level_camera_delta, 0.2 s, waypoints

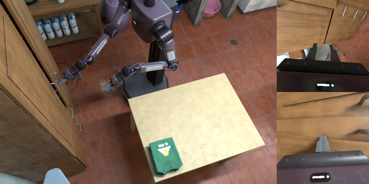R -542 1544 861, -73 35 -59, -27 -94 -22, 0. L -191 1560 830, -74 49 -46, 42 87 26, 34. Base. Camera 2505, 3 89 46, 100 -3 0

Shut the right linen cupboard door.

R495499498500500500501 L500500500 B500500500
